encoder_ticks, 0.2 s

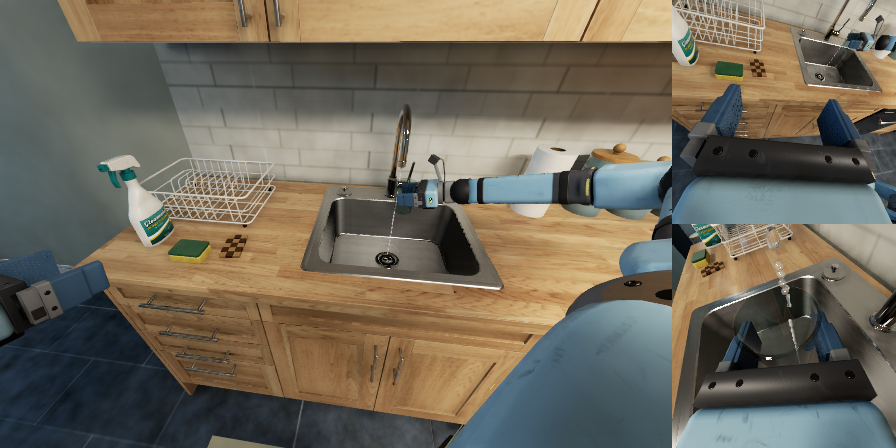R joints 48 92 -73 90 15 32 -115, 563 -653 118, 84 48 -26, 50 -87 0, 65. L joints 75 52 -77 128 44 -28 -134, 535 85 265, 53 -80 -26, -82 -57 9, 94. Torso joints 331. Camera 137 -54 507, 64 -50 -58, -61 -79 0
2590,3091,1213,3072,2217,2409,741,65,2901,2636,1168,3501,2543,1729,529,94,331

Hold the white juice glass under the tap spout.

2597,3065,1229,3047,2176,2401,780,57,2901,2638,1169,3502,2542,1730,529,94,331
